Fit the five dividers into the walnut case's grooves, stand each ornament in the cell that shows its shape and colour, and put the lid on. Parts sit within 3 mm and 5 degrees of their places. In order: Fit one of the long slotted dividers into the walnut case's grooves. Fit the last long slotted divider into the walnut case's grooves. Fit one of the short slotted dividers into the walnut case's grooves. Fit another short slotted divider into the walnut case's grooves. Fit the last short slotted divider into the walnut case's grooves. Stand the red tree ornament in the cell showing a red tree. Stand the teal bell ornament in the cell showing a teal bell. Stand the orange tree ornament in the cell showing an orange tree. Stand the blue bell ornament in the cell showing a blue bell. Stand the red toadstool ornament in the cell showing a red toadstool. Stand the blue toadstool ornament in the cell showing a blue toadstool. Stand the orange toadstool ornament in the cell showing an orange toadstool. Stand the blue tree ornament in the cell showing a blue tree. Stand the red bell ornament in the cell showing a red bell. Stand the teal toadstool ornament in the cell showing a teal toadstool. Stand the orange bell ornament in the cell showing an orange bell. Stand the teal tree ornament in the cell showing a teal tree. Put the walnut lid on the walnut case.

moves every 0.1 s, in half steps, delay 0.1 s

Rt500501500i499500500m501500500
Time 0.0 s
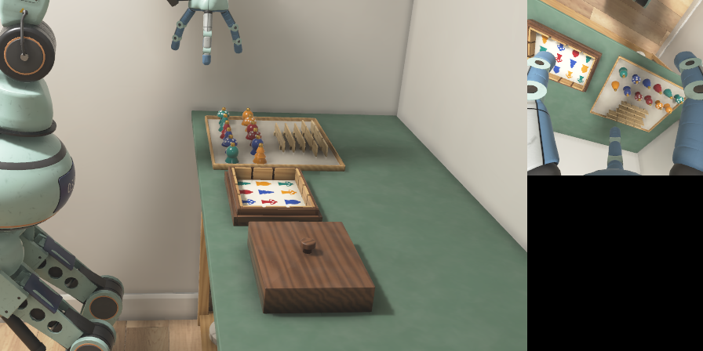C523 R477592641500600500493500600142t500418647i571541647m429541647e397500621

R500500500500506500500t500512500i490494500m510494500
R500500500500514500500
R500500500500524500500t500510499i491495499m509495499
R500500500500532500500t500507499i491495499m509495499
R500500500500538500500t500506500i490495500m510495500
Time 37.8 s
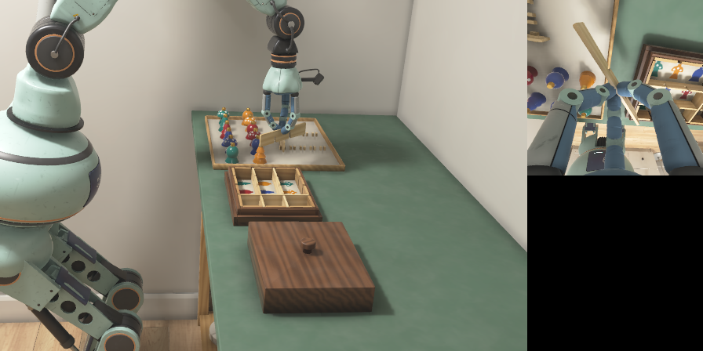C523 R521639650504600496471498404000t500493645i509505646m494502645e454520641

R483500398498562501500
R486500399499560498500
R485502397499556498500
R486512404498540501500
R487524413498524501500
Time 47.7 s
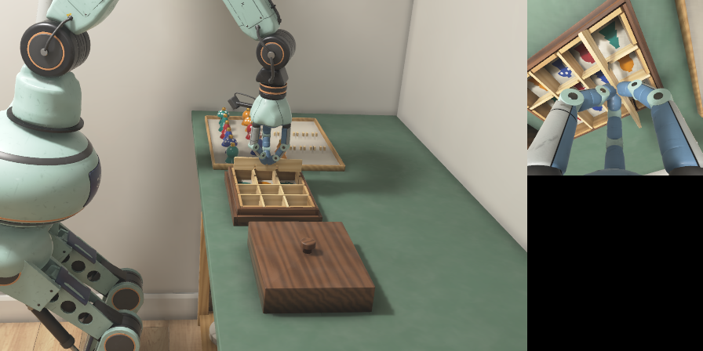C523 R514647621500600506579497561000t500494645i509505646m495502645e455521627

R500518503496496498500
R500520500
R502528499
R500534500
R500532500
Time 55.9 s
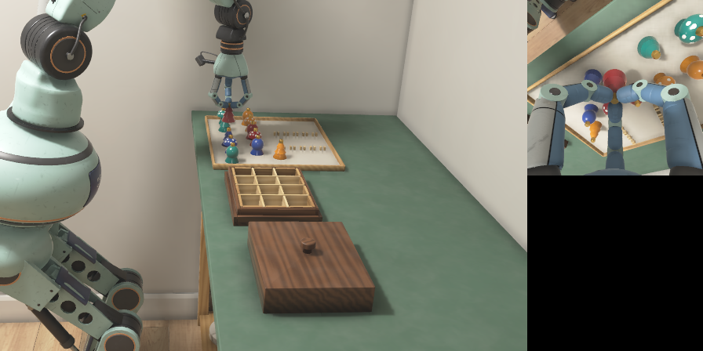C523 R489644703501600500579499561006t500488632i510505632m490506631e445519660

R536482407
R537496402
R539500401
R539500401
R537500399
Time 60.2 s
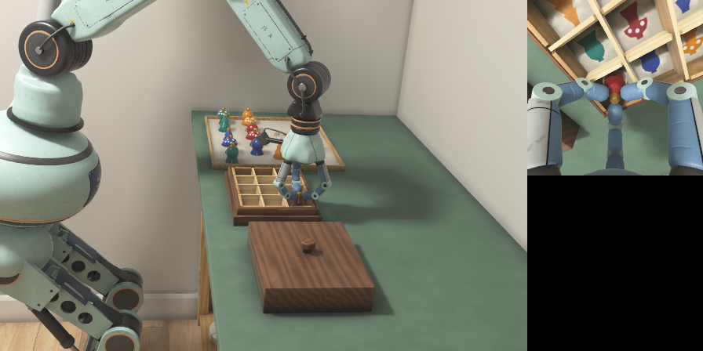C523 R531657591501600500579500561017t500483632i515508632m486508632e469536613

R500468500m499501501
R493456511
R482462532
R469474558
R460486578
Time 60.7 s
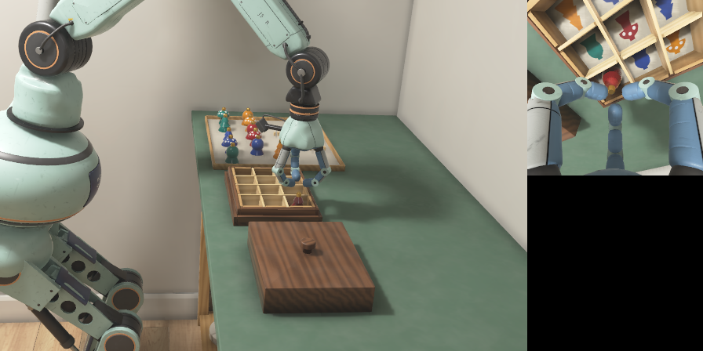C523 R529649594501600500579500561020t500482633i516509632m484509633e465531616

R452494591
R450500595
R449500594
R449500594
R449500594
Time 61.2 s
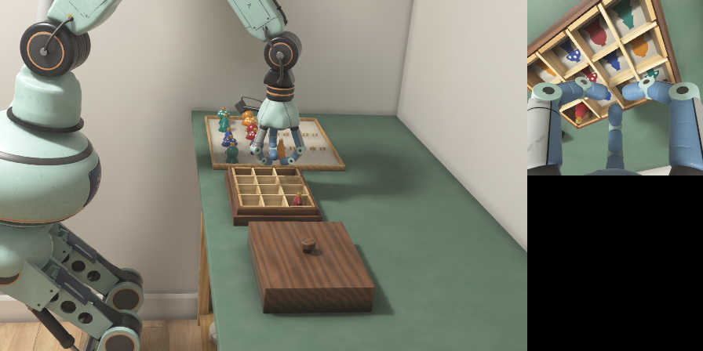C523 R517647618501600499579500561020t500482633i516509632m484509633e457522627

R449500594
R451500592
R450500595
R451500592
R453502588
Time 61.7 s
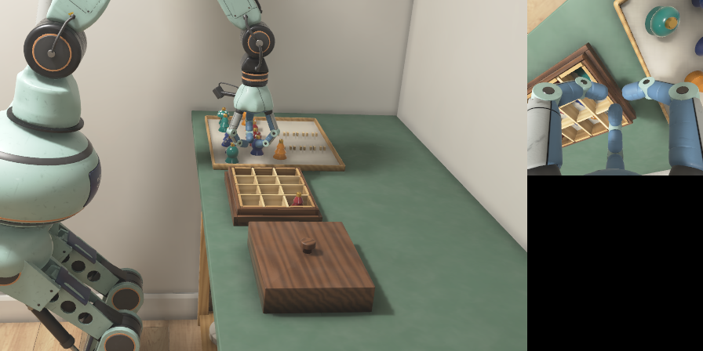C523 R503647644501600499580500561020t500482633i516509632m484509633e449516637

R460506578
R469514560
R482514535
R493506513
hold
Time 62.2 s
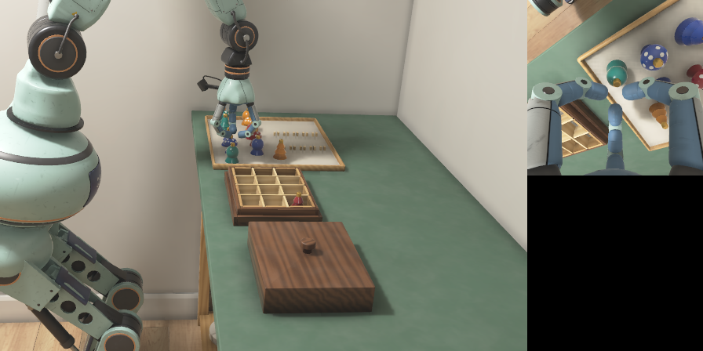C523 R494649662501600499579500561020t500482633i516509632m484509633e447516644

R500500500
hold
R500510500
R500526500
R500534500
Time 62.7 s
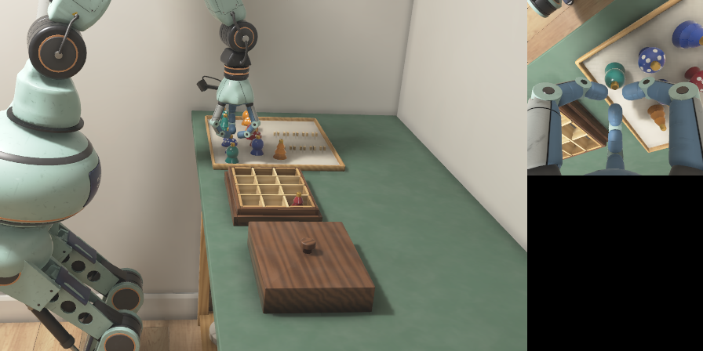C523 R493650662501600500579499561020t500482633i516509632m484509633e447516644

R502530499
R500520500
R500508500
hold
hold
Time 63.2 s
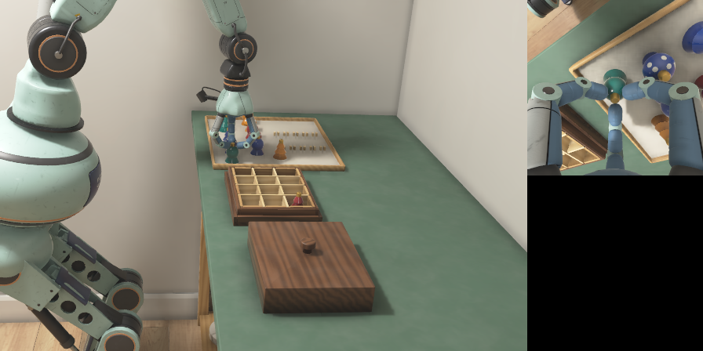C523 R493657662500600500579500561020t500482633i516509632m484509633e452519646

Rt500505500i496498501m504497500
hold
Rt500505500i496498500m504497500
Rt500504500i495497500m505497500
Rt500504500i495497500m505497500
Rt500499500i498499500m501500500
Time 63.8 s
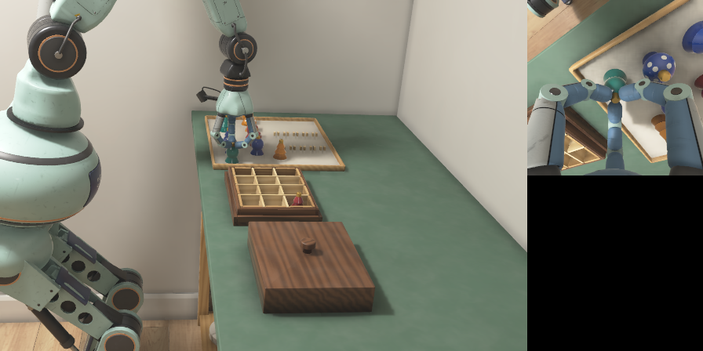C523 R493657662501600500579500561011t500487633i512507633m488507633e452519645

Rt500502498i496498497m504498497
Rt500503497i495498495m505497495
R500490500
R500470500t500504497
R501446494i495497496m506497496
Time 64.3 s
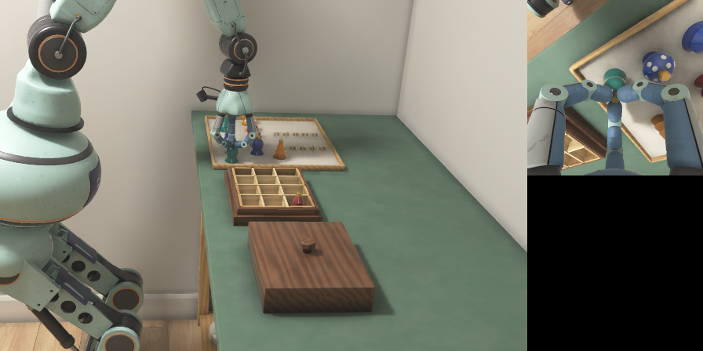C523 R494656662501600500579499561007t500488632i510506632m490505632e451519645

R505428483t500504497i494497496
R513430462t500505497i494496496m507496495
R524450433
R532476411t500506497i492496495m508496494
R534492401
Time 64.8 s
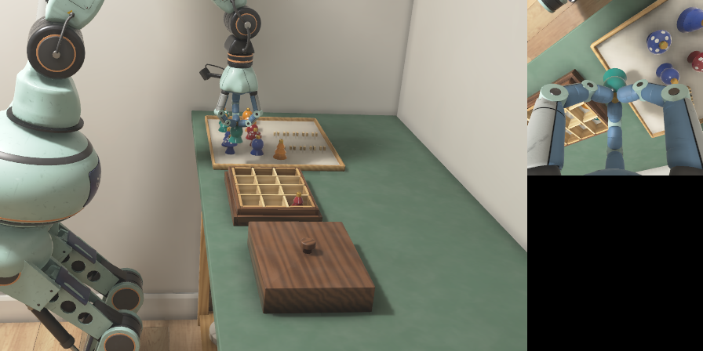C523 R495641656501600500579499561007t500489632i510505632m490505632e441511639

R536498397
R533502397498500501500
R535502396
R537500395
R535500399
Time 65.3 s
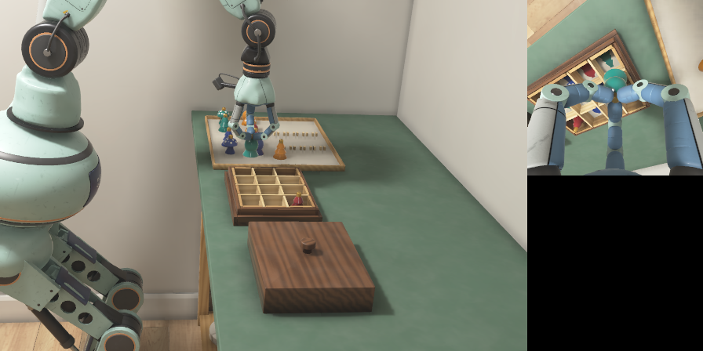C523 R506639626500600501579500561006t500489632i510506632m490506632e445513630

R535502399
R534502401
R534504401
R530510415
R522518437
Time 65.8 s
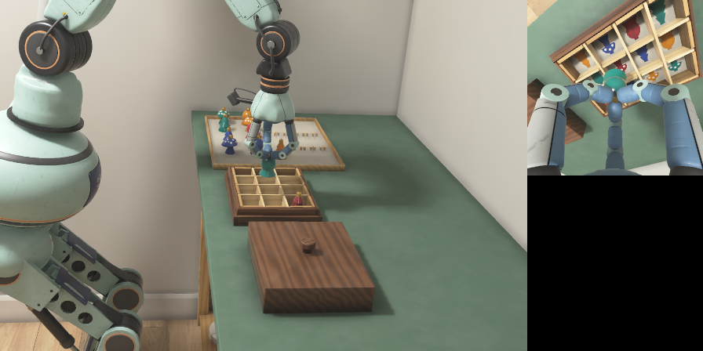C523 R515639599500600501579500561006t500489632i510506632m490506632e453519619

R513516464
R504508486
R500502497
hold
hold
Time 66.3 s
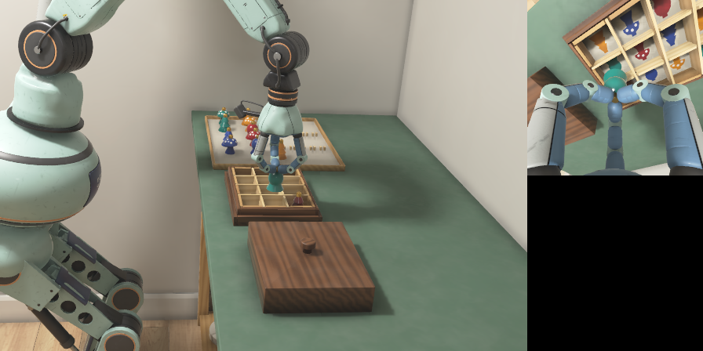C523 R518642589500600500579500561006t500489632i510506632m490506632e457523615

R500522500
R502542499
R502554499503498500500t500505496i492495494m508495494
R500554500
R500544500500500500500
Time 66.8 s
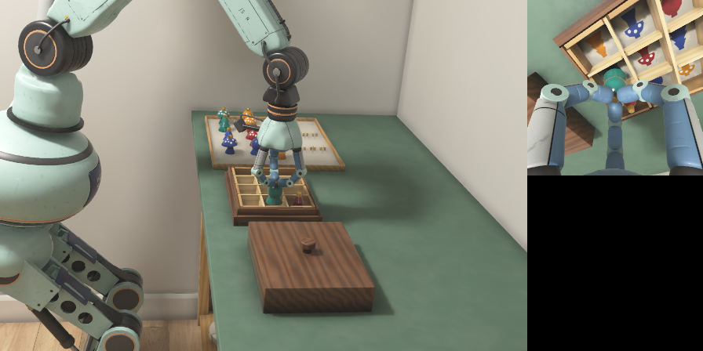C523 R518651589500600501579500561006t500489632i510506632m490506632e460527614

R500528500
R500514500
hold
hold
Rt500503499i496498498m504498498
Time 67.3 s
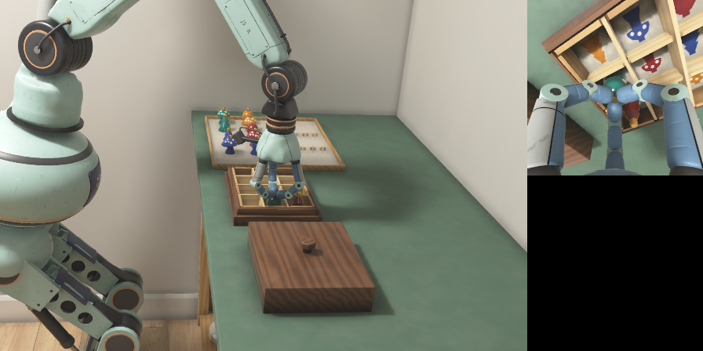C523 R518656589500600500579500561006t500489632i510505632m490505632e463530612

Rt500501500i499500500m501500500
Rt500498500i502501500m498501500
Rt500496500i504502500m496502500
Rt500494500i505503500m495503500
Rt500494500
Rt500497500
hold
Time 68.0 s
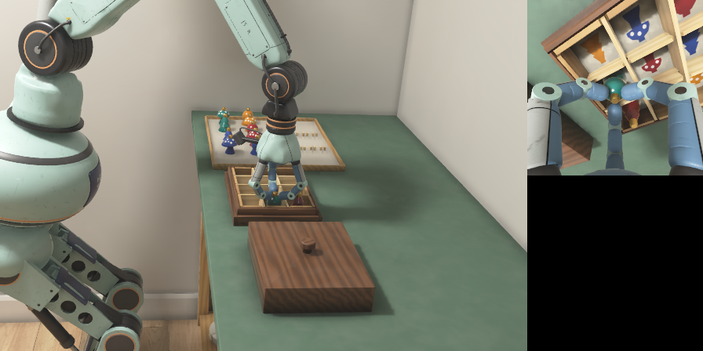C523 R518656589500600500579500561019t500482632i515508632m485508632e464530612

R500488500
R500466500
R500456516
R502462542
R506476572
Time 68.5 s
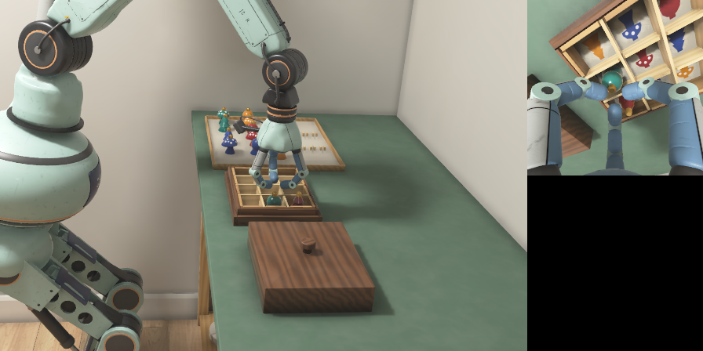C523 R518649592500600500579500561020t500482632i516509632m484509632e461527614

R508488593
R506496607
R507500612
R507500612
R506500610
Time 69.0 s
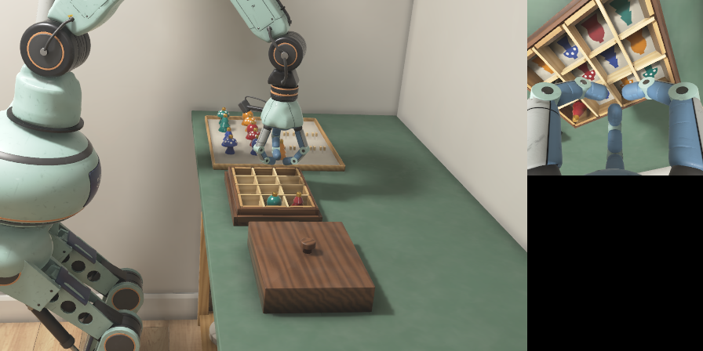C523 R520647619500600500579500561020t500482632i516509632m484509632e459524625

R506500610
R507500609
R507500612
R508500611
R507502612
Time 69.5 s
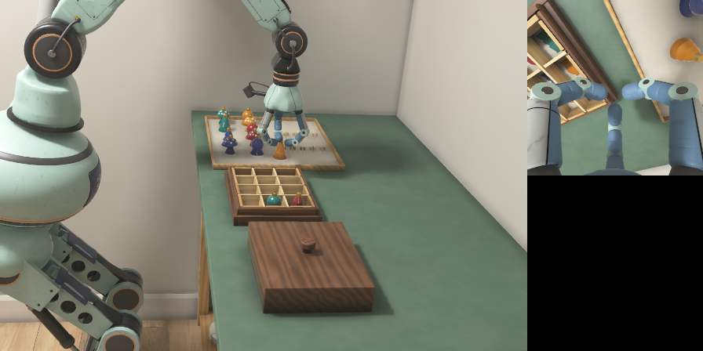C523 R522647649500600500579500561020t500482632i516509632m484509632e459524638

R508504606500500500500
R506508592
R505514570502500499500
R502514542
R502506519
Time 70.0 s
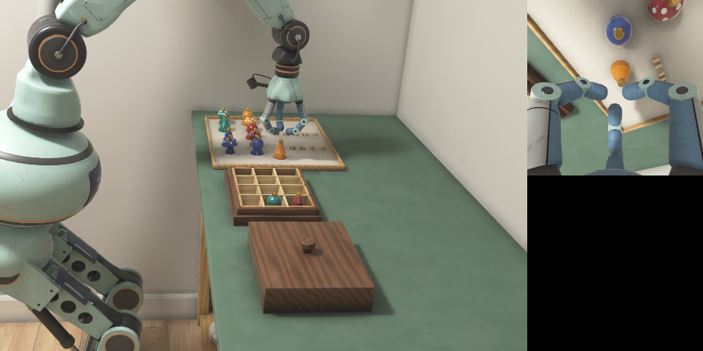C523 R524649673500600500579500561020t500482632i516509632m484509632e462529649

hold
hold
R499500498
R499510498
R500526500
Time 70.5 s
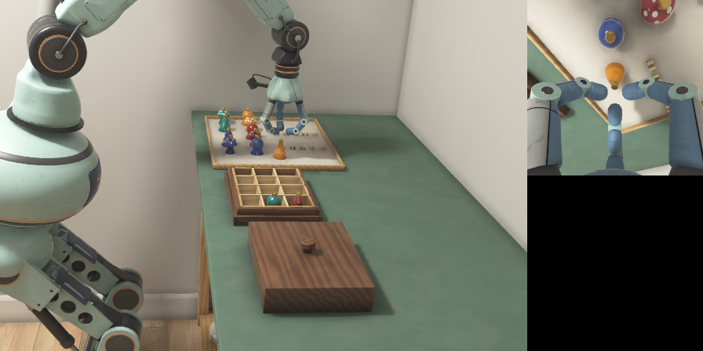C523 R524650674500600500579500561020t500482632i516509632m484509632e462530650

R500534500
R502530499
R499520498
R500508500
hold
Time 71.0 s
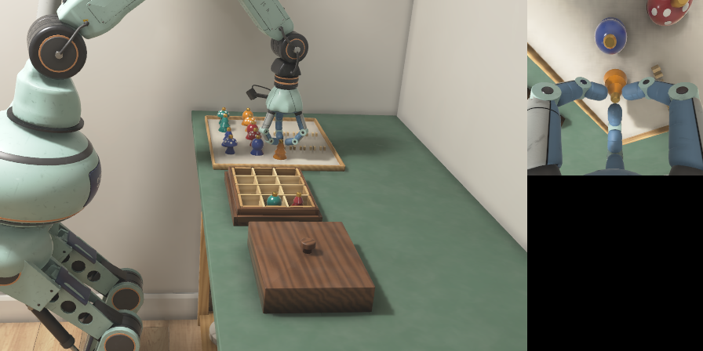C523 R524657674500600500579500561020t500482632i516509632m484509632e465533651

hold
Rt500505500i496498500m504498500
hold
Ri496498500m504498500
Rt500504500i496498500m504498500
Ri496498500m504498500
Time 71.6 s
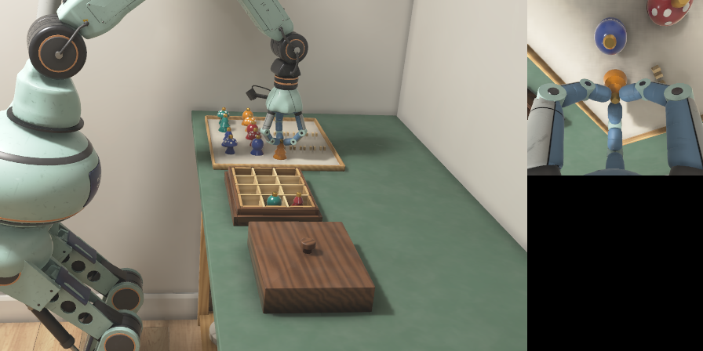C523 R524657674500600500579500561011t500486632i512507633m488507632e465534651

Rt500504501i496498500m504498500
Rt500500499i498499498m502499498
Rt500502497i495497495m505497495
Rt500505495i492495492m508495492
Ri492495494m508495494
R500496500i492496495
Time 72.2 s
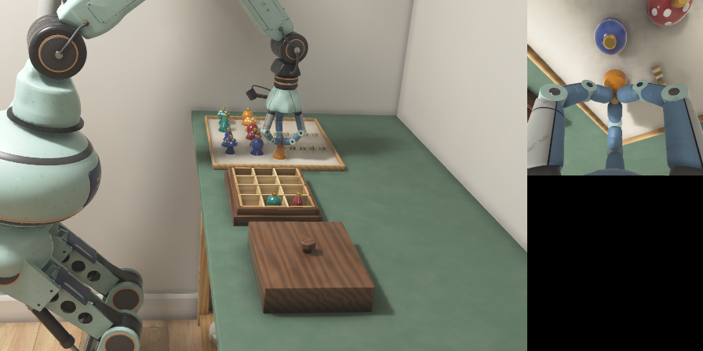C523 R524657674500600500579500561007t500488631i510505632m490505631e465534651

R500478500
R499458498
R498436491
R496424475
R489436445
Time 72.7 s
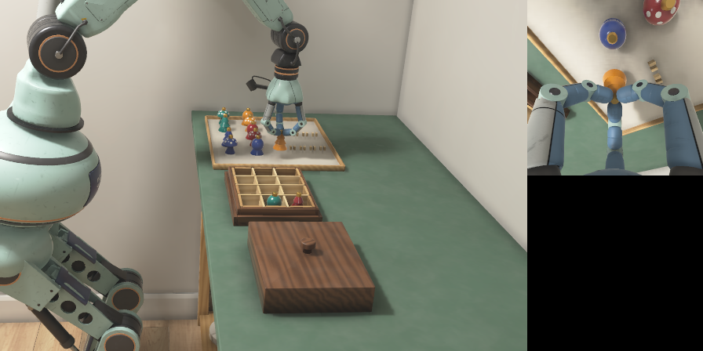C523 R523648673500600500579499561006t500488631i510505632m490505632e461529650

R483464417
R480484401
R481494398
R480500394
R478500395
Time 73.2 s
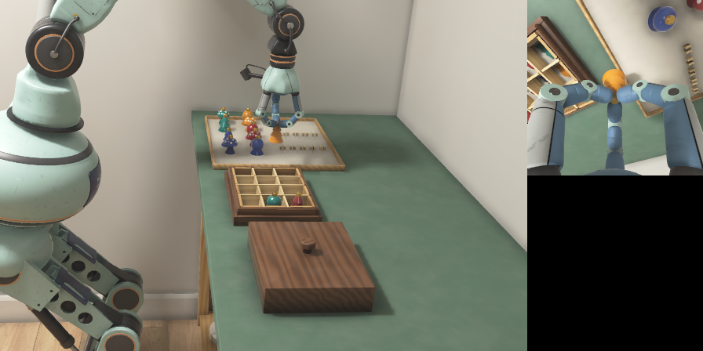C523 R519639651500600501579499561006t500488631i510505632m490505632e454520639

R478500392
R478500395
R479500396
R480500394
R478500395
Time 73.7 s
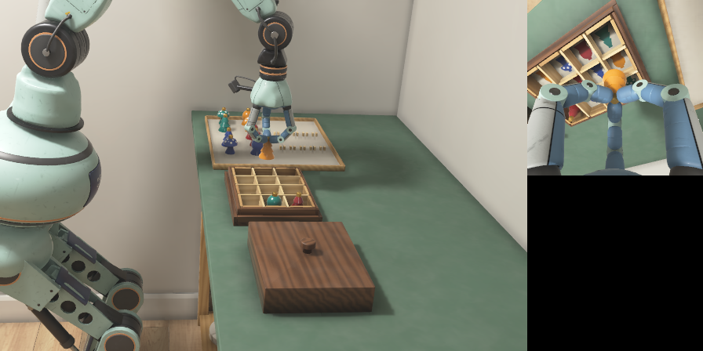C523 R513639623500600501579499561006t500488631i510505632m490505632e450516629

R478500395
R479504396
R482508402
R486514424
R490518452
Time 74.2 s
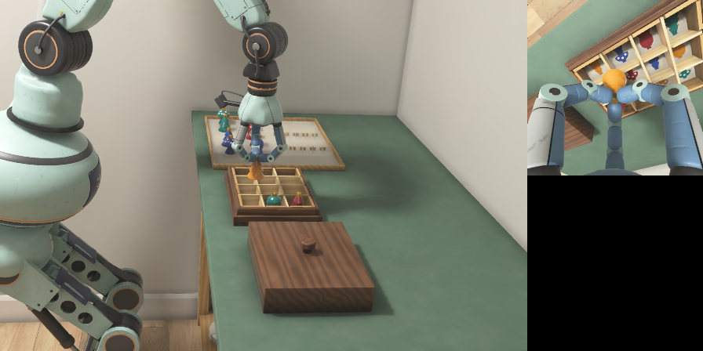C523 R507640594500600501579499561006t500488631i510505632m490505632e449517618

R494514477
hold
R500500500
hold
R501504502
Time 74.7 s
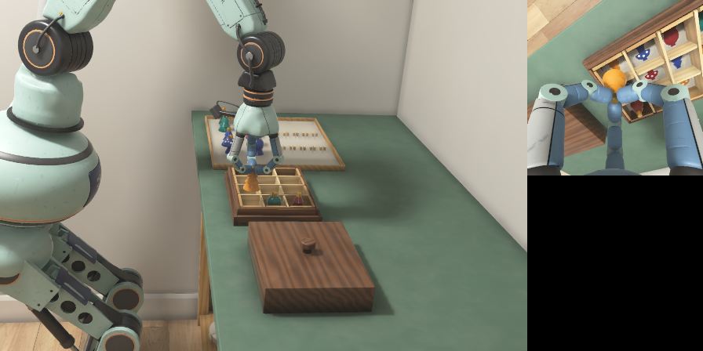C523 R506642588500600500579500561006t500488631i510505632m490505632e451518615

R501522502502502499500
R501540502
R500552500500500497500
R500554500
R500544500
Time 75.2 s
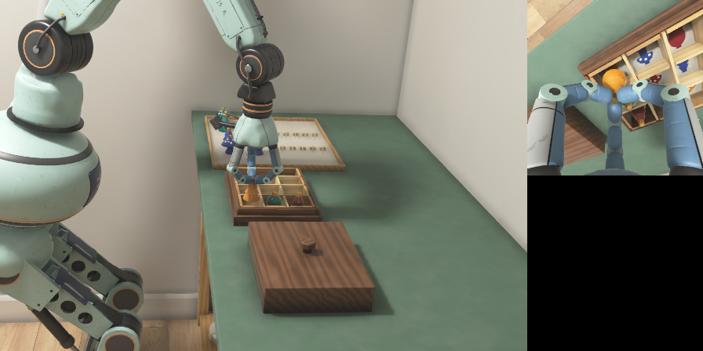C523 R506650588501600501579499561006t500488631i510505632m490505632e454522614

R500530500
hold
R500504500
hold
hold
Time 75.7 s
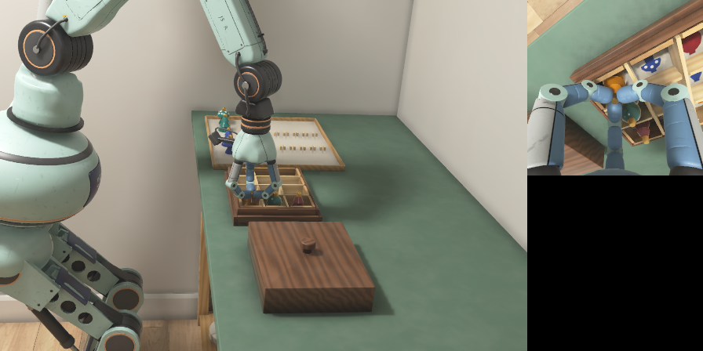C523 R506657588502600501579498561006t500488631i510505632m490505632e458525612

Rt500504497i495496496m506497496
Rt500501499i498499499m502499499
Rt500499500i501501500m499500500
Rt500497500i503502500m497502500
Rt500495500i504503500m496503500
hold
Ri503502500m497502500
Rt500499501
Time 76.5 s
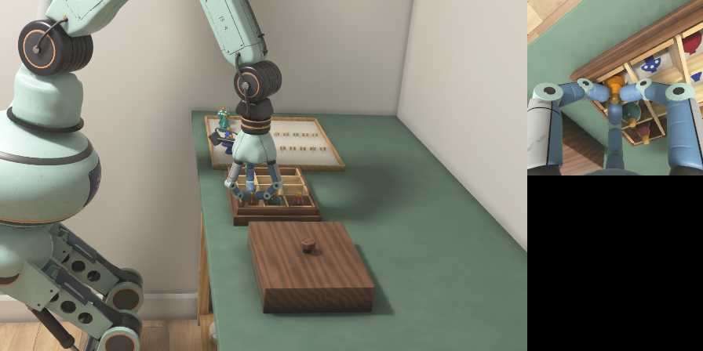C523 R506657588502600501579498561016t500483631i514508632m486508632e458525612

R500496500t500499501i502501501m498501501
R500478500
R500460503
R499458524
R501466550
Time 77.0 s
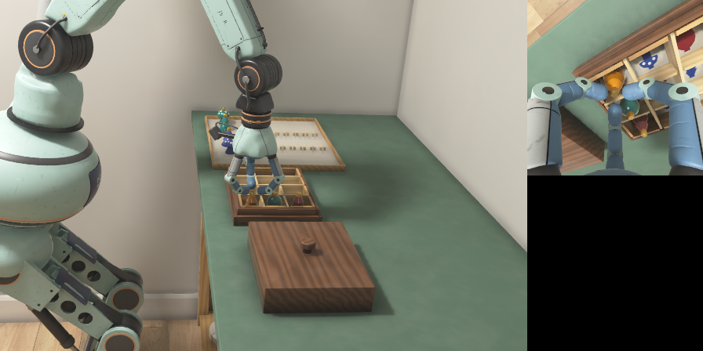C523 R506652588502600501579498561020t500482632i516509633m484509633e456523613

R504480576
R504490596
R501498604501500502500
R502498606
R503500607
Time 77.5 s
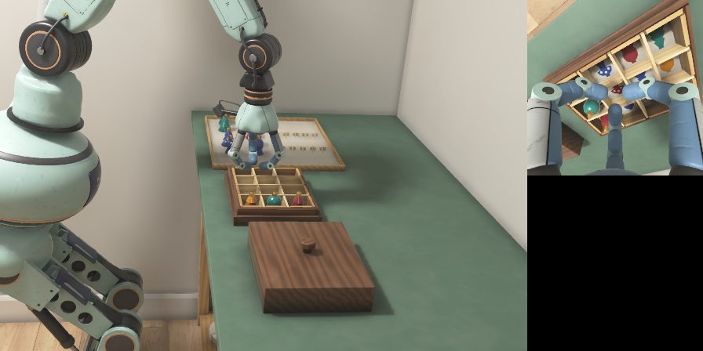C523 R507647606502600500579499561020t500482632i516509633m484509633e452518623

R505500606
R503500604500500500500
R503500604
R503500604
R505500606501500502500
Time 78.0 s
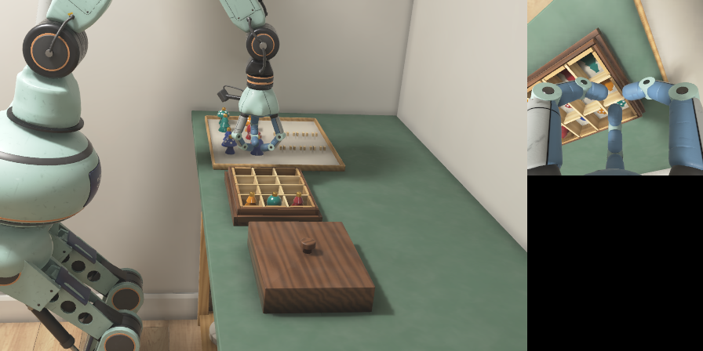C523 R508647638501600500580499561020t500482632i516509633m484509633e451518635

R502500606
R502502606
R504502602
R503504597
R502510577
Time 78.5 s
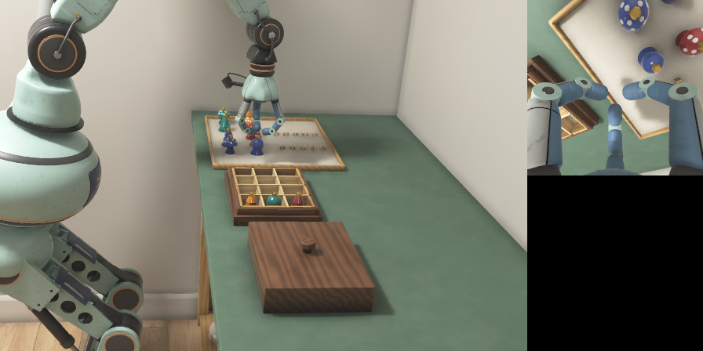C523 R509647667501600499580500561020t500482632i516509633m484509633e453521646

R501514553
R500510526
R501504507
hold
hold
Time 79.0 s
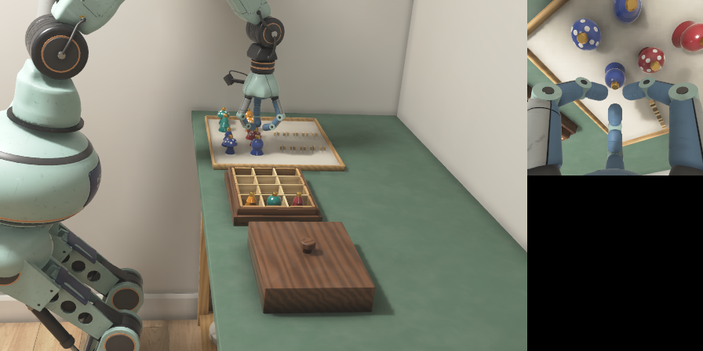C523 R509650679501600500580500561020t500482632i516509633m484509633e455524652

hold
R500500500
R500510500
R500526500
R500534500
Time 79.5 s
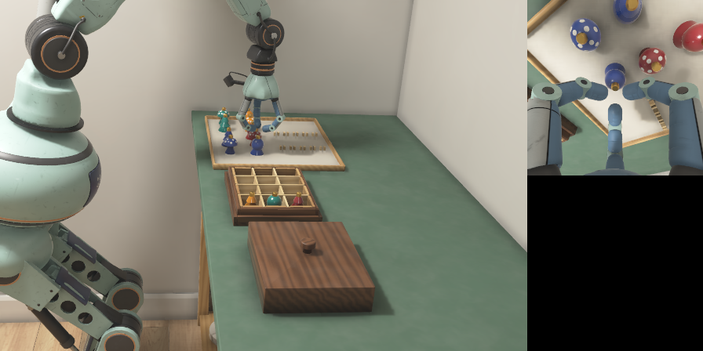C523 R509651679501600500580499561020t500482632i516509633m484509633e455524652

R500530500
R500518500
R500508500
hold
hold
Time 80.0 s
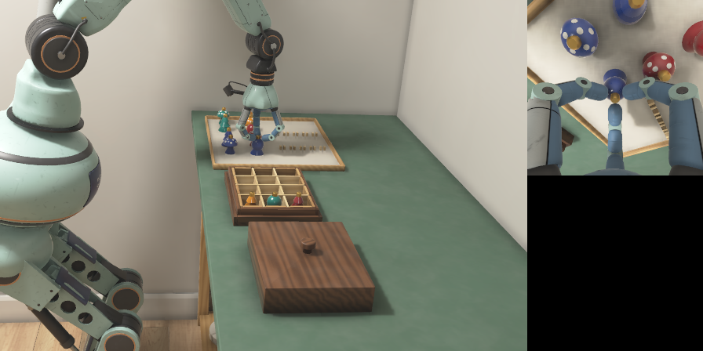C523 R509657679501600500580499561020t500482632i516509633m484509633e459527653

hold
Rt500505500i495497500m504498500
hold
Rm505497500
Rt500504501i495497500m505497500
Rt500504501i495497500m505497500
Rt500499500i499499499m501499499
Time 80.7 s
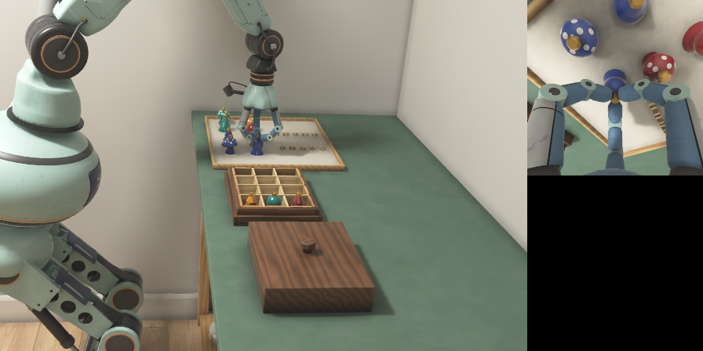C523 R509657679501600500580499561010t500487633i511506633m488507633e459527653

Rt500502497i496498496m504498496
Rt500503496i495497495m505497495
R500490500
R500470500t500503498m504498497
R501446494m505498497
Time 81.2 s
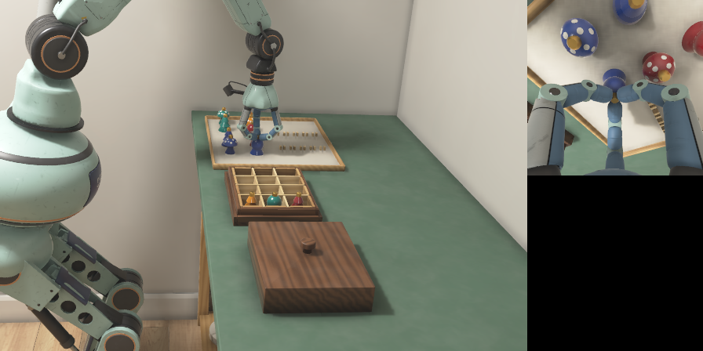C523 R509656679501600500580499561007t500488632i510506632m490506632e458527653

R503426485i495497497m505497497
R510428461t500504498i494497496m506497496
R519448431
R528474409t500505497i493496495m507496495
R529492398
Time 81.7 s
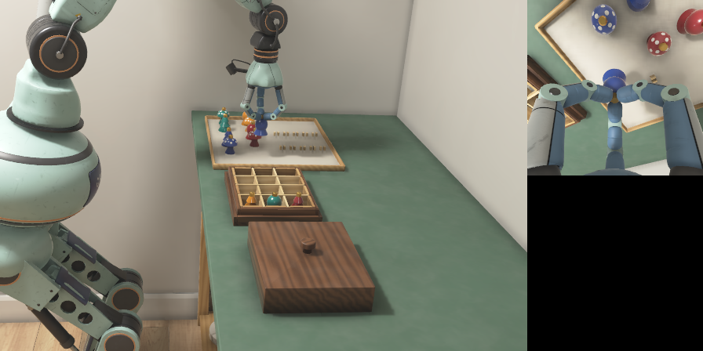C523 R511640670501600501579499561007t500488632i510505632m490506632e451519646

R529498398i492495494m508495494
R529500395
R529500395
R529500398
R529500398
